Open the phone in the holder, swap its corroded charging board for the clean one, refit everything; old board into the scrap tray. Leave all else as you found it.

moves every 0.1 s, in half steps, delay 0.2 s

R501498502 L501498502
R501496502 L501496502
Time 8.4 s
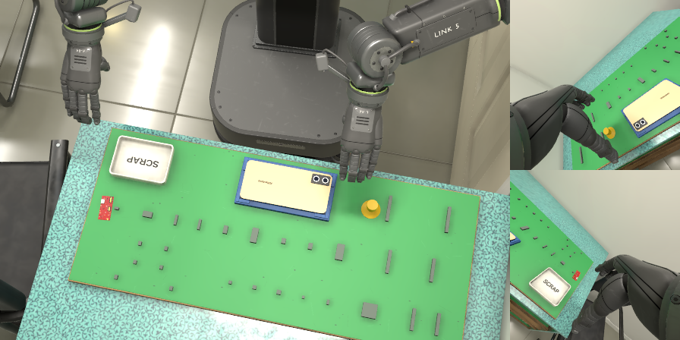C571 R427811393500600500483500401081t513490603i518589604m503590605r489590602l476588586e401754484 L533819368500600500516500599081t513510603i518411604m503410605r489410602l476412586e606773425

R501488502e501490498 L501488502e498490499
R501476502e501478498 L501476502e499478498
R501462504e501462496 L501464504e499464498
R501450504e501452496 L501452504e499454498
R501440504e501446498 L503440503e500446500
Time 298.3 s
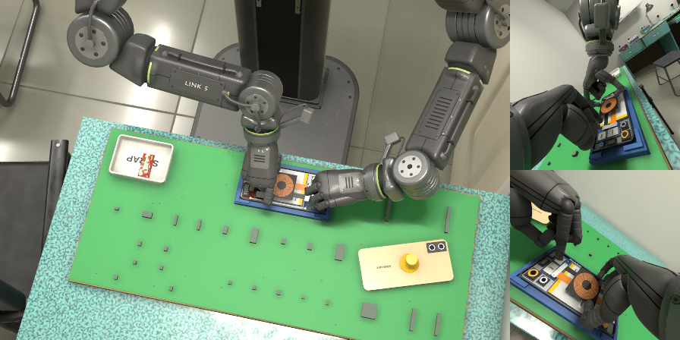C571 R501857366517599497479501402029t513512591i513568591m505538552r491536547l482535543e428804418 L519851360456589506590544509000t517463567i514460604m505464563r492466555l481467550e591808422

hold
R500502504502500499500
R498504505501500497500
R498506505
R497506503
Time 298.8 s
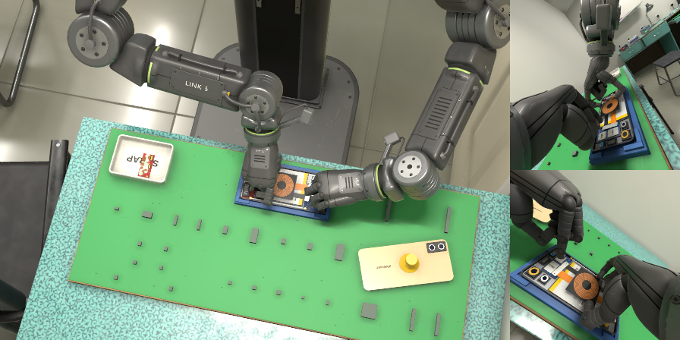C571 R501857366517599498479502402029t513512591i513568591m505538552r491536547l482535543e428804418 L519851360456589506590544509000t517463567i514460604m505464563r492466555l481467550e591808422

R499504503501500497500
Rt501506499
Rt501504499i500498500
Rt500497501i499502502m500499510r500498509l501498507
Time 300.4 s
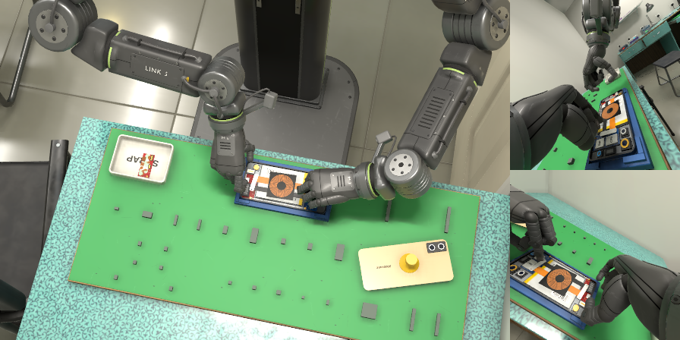C571 R487850370529596494478501402021t513516590i514562591m505537562r491534556l482533550e412802424 L515852362456589506590544509000t517463567i514460604m505464563r492466555l481467550e590809422

R418476526499500496500e427460551 L464530511
R442484522e451468535 L483532506
R461488515 L495526504
Li500499500
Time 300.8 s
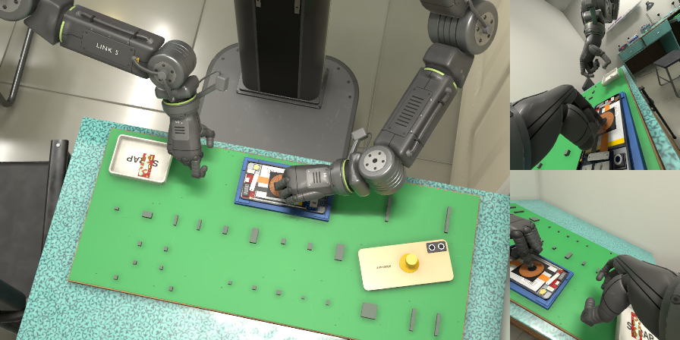C571 R469844375534594492478500402021t513516590i514562591m505537562r491534556l482533550e393793437 L505856364456589506589544509000t517463567i515460604m505464563r492466555l481467550e584813422

R491498503
L499516503
R497500499
L499516503i500502500
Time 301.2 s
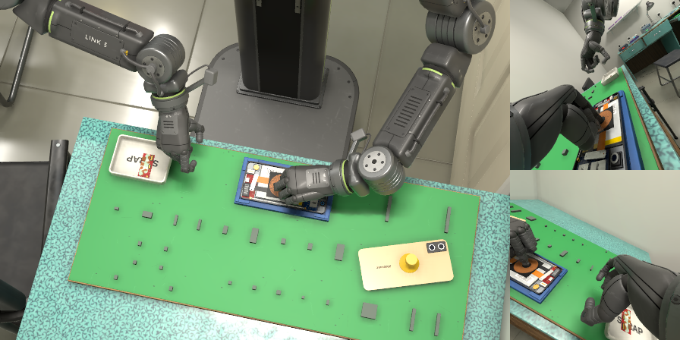C571 R466844376533594492478500402021t513516590i514562591m505537562r491534556l482533550e390792438 L505856364455589505589545508000t517463567i514459605m505464563r492466555l481467550e583813422

hold
hold
hold
R499500496
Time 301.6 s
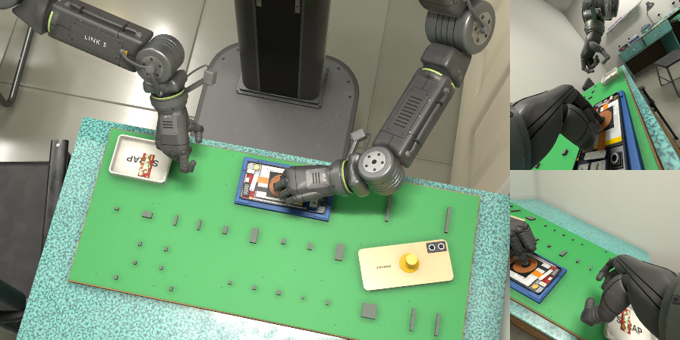C571 R466844376533594492478500402021t513516590i514562591m505537562r491534556l482533550e390792438 L505856364455589505589545508000t517463567i514459605m505464563r492466555l481467550e583813423

hold
hold
hold
hold
L499518503
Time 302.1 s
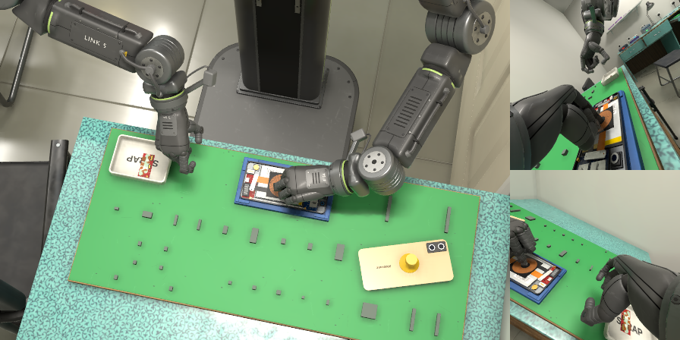C571 R466844376533594492478500402021t513516590i514562591m505537562r491534556l482533550e390792438 L505856364455589505589545508000t517463567i514459605m505464563r492466555l481467550e583813423

hold
L499520503
Li500502499
hold
Li500502499
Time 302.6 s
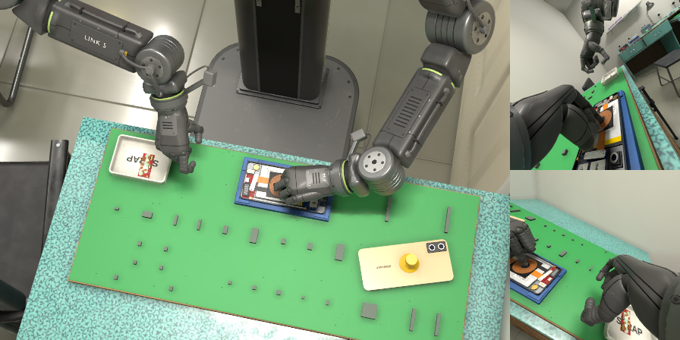C571 R466844376533594492478500402021t513516590i514562591m505537562r491534556l482533550e390792438 L506857364455589505589545508000t517463567i514459605m505464563r492466555l481467550e583813423

Li500501500
Li500501500
hold
R501502497t501506500i501494500 L499508503i500502499
Rt501511500i501489500 L499490503
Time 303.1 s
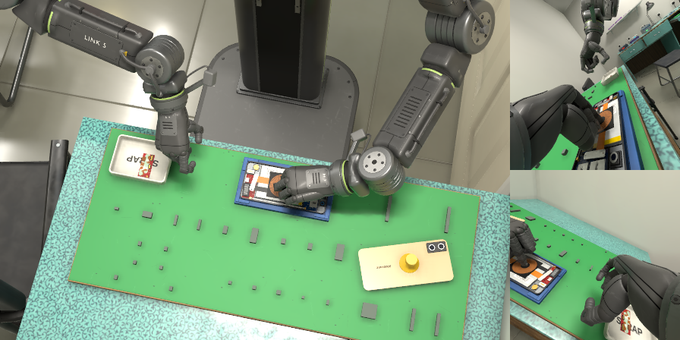C571 R466844376533594492478500402021t513516590i514562591m505537562r491534556l482533550e390792438 L506857364455589505589545508000t517463567i514459605m505464563r492466555l481467550e583813423

R501502497t500503500i500498500 L500466500
Rt500503499i500498499m500500498r500500498l501500499 L506440498500500500500i501504499
R501498504500502500500t500499500i500496500m499500500r501500500l501500501 L520430490500492500500i500500501
Rt501503500i501495500 L540444481506480498500
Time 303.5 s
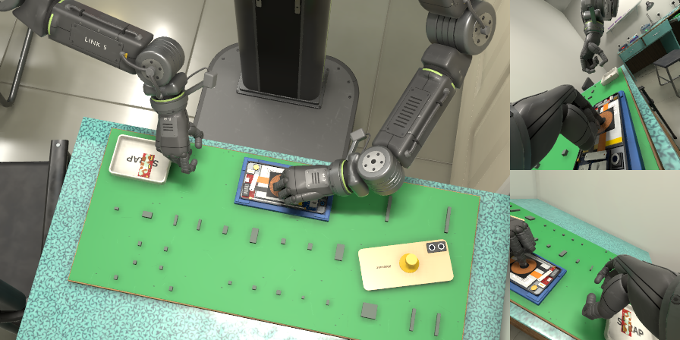C571 R466844375533594492478500402010t514523591i514555592m505537562r491534556l482533550e391792438 L505856364456589506590544509000t517463567i515461604m505464563r492466555l481467550e584813422

Ri501495500m500500501r500500501l500500501 L556466468512468493500i499498501
Rt500504500i500498500 L567482458516460492500i500499500
L574492453518456491500i500498501
Rt500503500 L577496450518456491500
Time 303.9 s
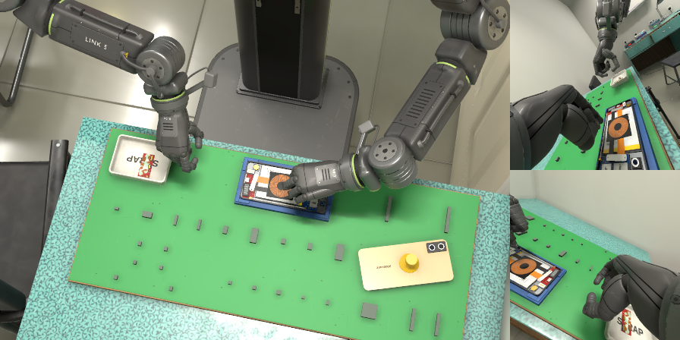C571 R466844376533594492477500403008t515524590i515552592m505537562r492534556l482533550e391792438 L511846361457590504589542518000t517463567i515461604m505464563r492466555l481467550e590809423

Rt500500499i500497499r500500499l500500499 L578496452517456489500i500499500
Rt500499500i500499500r500500499l501500500 L578496452517458489500
Rt500499499i500498499 L578496452517456489500
Rt500501500i500501500r500500501l500500501 L579496449517456489500i500502500
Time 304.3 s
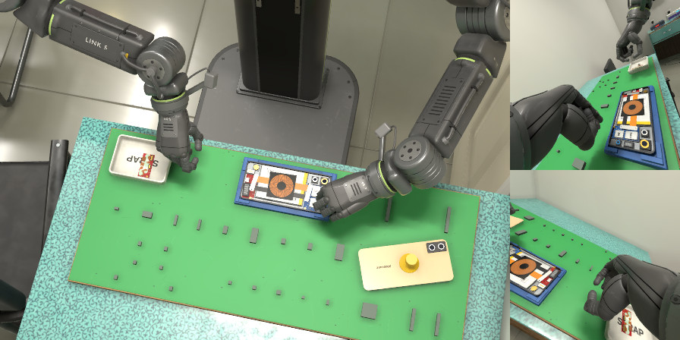C571 R466844375533594492477500403004t515527590i515551592m505537562r492534556l482533550e391792438 L524845353461592504583534544000t517463567i515460605m505464563r492466555l481467550e596805424

L579496449517456489500
L577496450517456489500
L578496452517456489500i500499500
Rl500500499 L578496452517456489500
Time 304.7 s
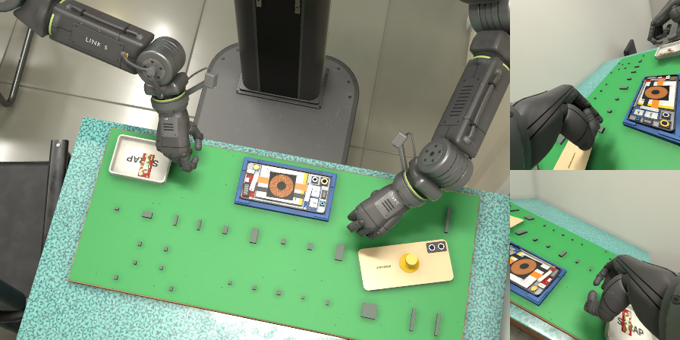C571 R467844375533594492477500403004t514527590i515551591m505537562r492534556l482533551e391792438 L537844344465594504570523567000t517463567i515461604m505464563r492466555l481467550e600801423

L578494452517458489500
L577496450517458487500i500501500
L571496454515460488500
L560496461514466491500i500501500
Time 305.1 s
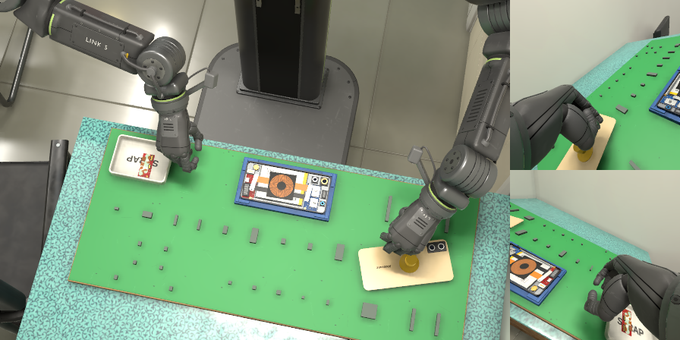C571 R467844375533594492477500403004t515528590i515551591m505537562r492534556l482533550e391792438 L552844334470595506549510586000t517463567i515460604m505464563r492466555l481467550e603797420

L543496473510474492500i500499500
L525498486
L509498496501494497500
hold
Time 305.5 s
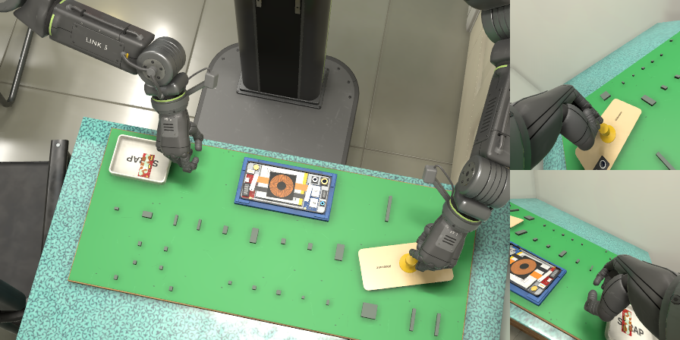C571 R467844375533594492477500403004t515528590i515551591m505537562r492534556l482533550e391792438 L562843327473596509532501595000t517463567i515461604m505464563r492466555l481467550e603795417

Li500499500
hold
Li500499500
Li500499500
hold
R500498504 Li500499500
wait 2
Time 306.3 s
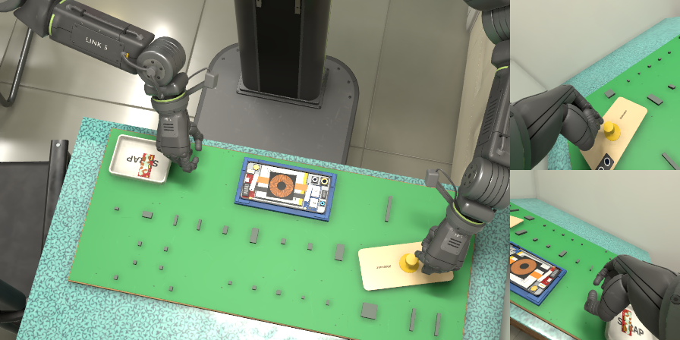C571 R467844375533594492477500403004t515528590i515551591m505537562r492534556l482533550e391792438 L563843327474596508531500595000t517464568i515463603m505464563r492466555l481467550e603795417

Li500499500
R499500503
hold
Li499495502
Lt500499506i499488503m500500503
Lt499506525i499477505m499496519
Lt497527536i501463503m499479536l501500500
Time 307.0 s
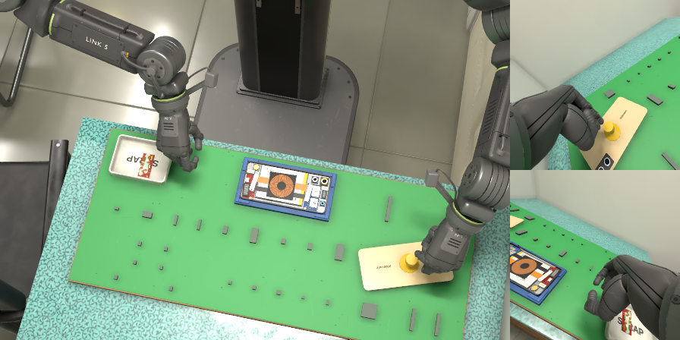C571 R467844376533594492477500403004t515528590i515551591m505537562r492534556l482533550e391792438 L563843327474596508531500595000t517463568i515461604m505464563r492466555l481467550e603795417

Lt496543529i505458498m501459537
Lt497540513i503472497m504452523l501500500
Lt498526501i502482496m500468508
Li502491497m500482500
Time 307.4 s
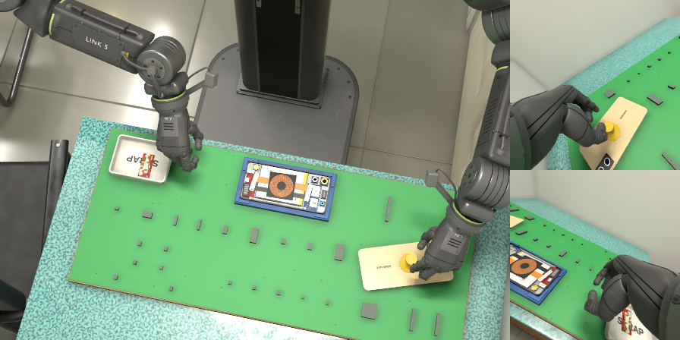C571 R467844376533594492477500403004t515528590i515551591m505537562r492534556l482533550e391792438 L563843327474596508531500595034t515484603i516428608m505447597r492466555l482467550e603795417

Lm499493500
hold
L499502503t500493501i501503500m500505500
L499518503t500488501i501508500m500511500
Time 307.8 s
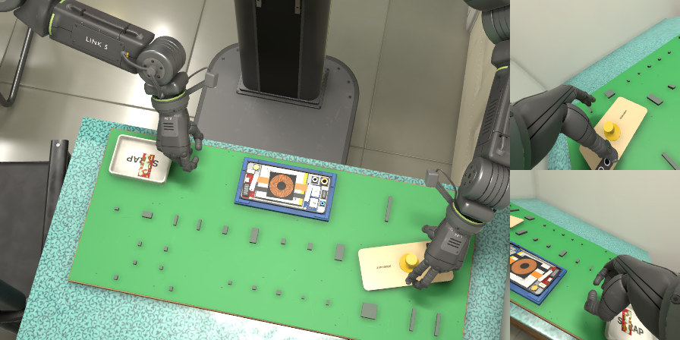C571 R467844376533594492477500403004t515528590i515551591m505537562r492534556l482533550e391792438 L563843327474596508531500595081t513510603i519413605m505411605r492466555l482467550e603795417

L499530503t500485501i500510500m500512500
L499528503t500488500i500507499m500512500
L501514502500500500500t500489500i500508499m500512500
Lt500489500i500510500m500512500
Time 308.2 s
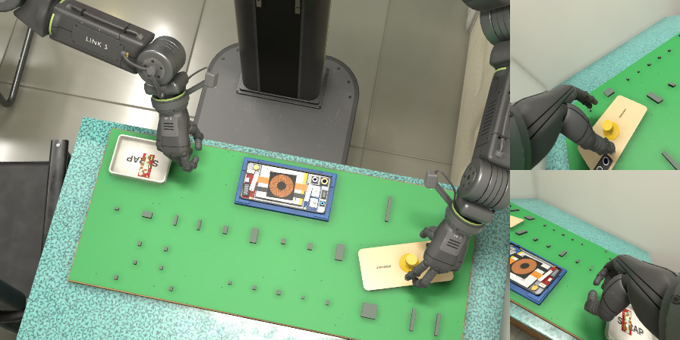C571 R467844376533594492477500403004t515528590i515551591m505537562r492534556l482533550e391792438 L563847327474596509531500595062t513497605i520424606m505422605r492466555l482467550e602797417

Lt500494500i500511500m500507500
Lt500496500i500505500m500505500
Lt500501500m500501500
Lt500494499i500503499m500504499
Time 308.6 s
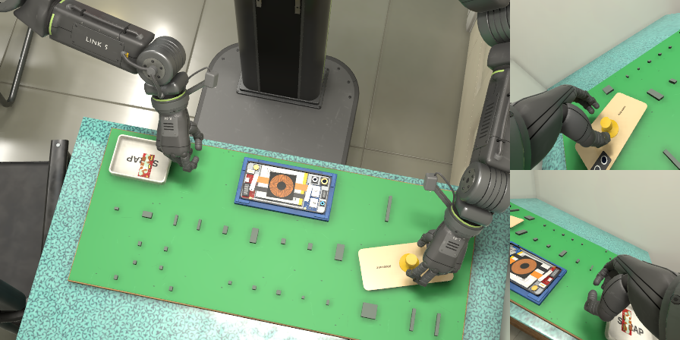C571 R467844376533594492477500403004t515528590i515551591m505537562r492534556l482533550e391792438 L563848327474596509531500595040t513487605i520434606m505434605r492466555l482467550e602797417

L497500503t500499500i500503500m500502500
L493510505t500495500i500503500m500503500
L489522504t501488497i500507499m500507498r500500498l500500498
L489528504t500501500i501500500m500499500r499500500l501500500
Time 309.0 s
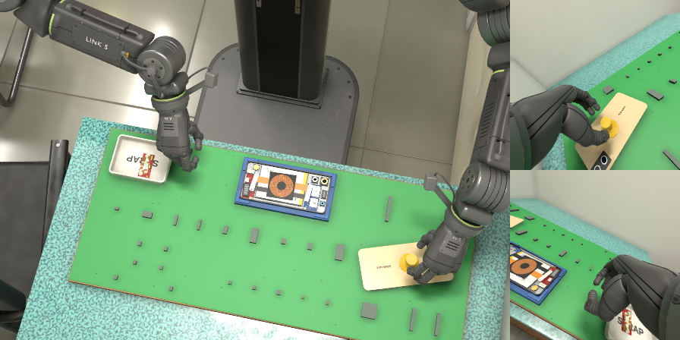C571 R467844376533594492477500403004t515528590i515551591m505537562r492534556l482533550e391792438 L563848327474596509531500595034t513484604i520437605m505437605r492466555l482467550e602797417

L493526503t500503500i500498500m500498500r500500501
L497518503m500496501l500500501
hold
hold
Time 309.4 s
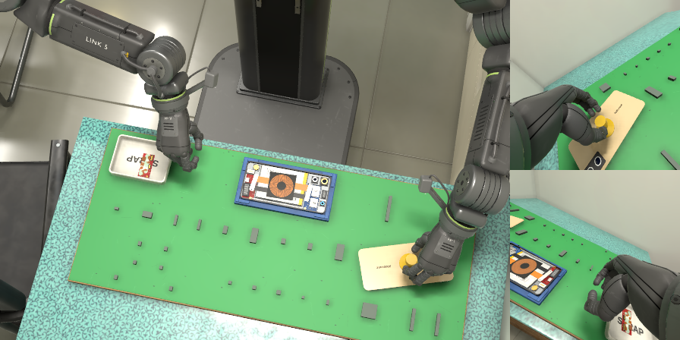C571 R467844376533594492477500403004t515528590i515551591m505537562r492534556l482533550e391792438 L562852327474596509531500595030t513481604i520439605m505439605r492466555l482467550e600799417

hold
hold
Lt500495500i500504500m500505500
hold
Li500504500
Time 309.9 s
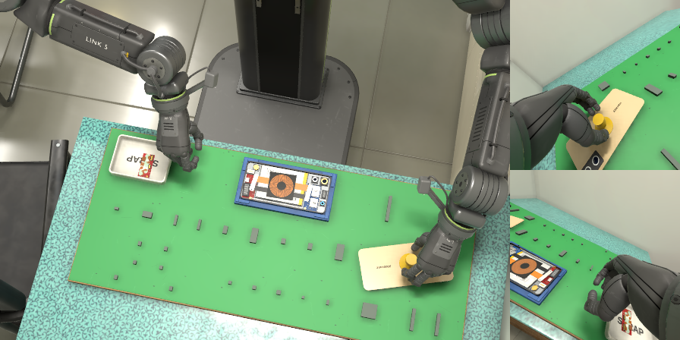C571 R467844376533594492477500403004t515528590i515551591m505537562r492534556l482533550e391792438 L562854328474596509531500595032t513483604i520438605m505438605r492466556l482467550e599799417

Lt500496500i500504500m500505500
Li500504500
Lt500497500i500504500m500505500
Lt500497500i500504500m500505500
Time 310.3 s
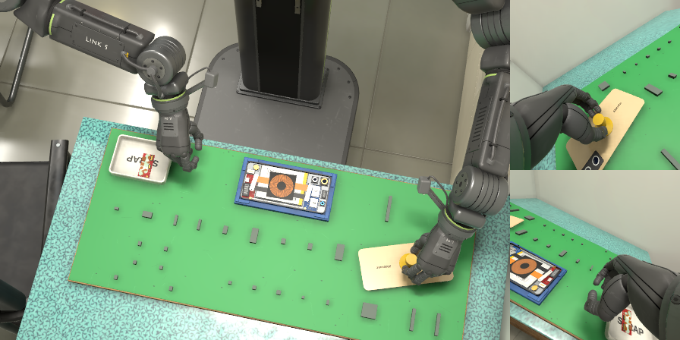C571 R467844376533594492477500403004t515528590i515551591m505537562r492534556l482533550e391792438 L562854328474596509531500595021t513477604i520443605m505445605r492466556l482467550e599799417

Lt500497500i500504500m500505500
Lt500499500i500504500m500499500
Lt500501500i500505500m500499500
Lt500496499i500501500m500503499
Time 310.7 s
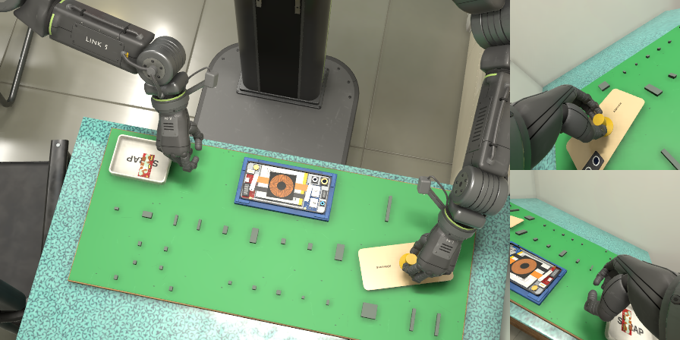C571 R467844376533594492477500403004t515528590i515551591m505537562r492534556l482533550e391792438 L562853328474596509531500595016t513476605i520447605m505448606r492466556l482467550e599799417

Lt501486496i499505498m500508497r500500498l500500498
Lt501484495m500508497l501500498
Lt501484495i499507497m499507497r500500497
Lt501484495m499508497l501499498
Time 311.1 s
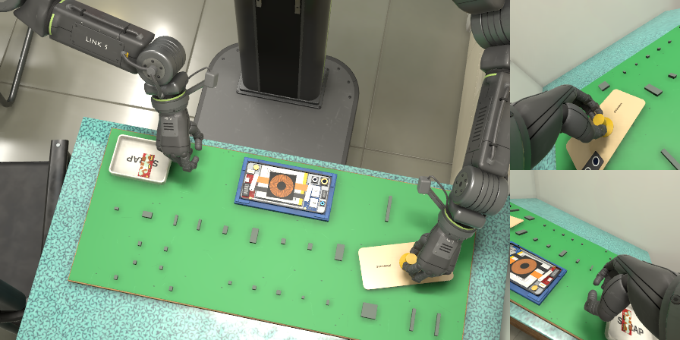C571 R467844376533594492477500403004t515528590i515551591m505537562r492534556l482533550e391792438 L562854328474596509531500595013t513475604i520448605m506449605r492466554l482467549e599799417

Li499508497r500500498
Lr500500498l500500498
Lr500500498l500500498
hold
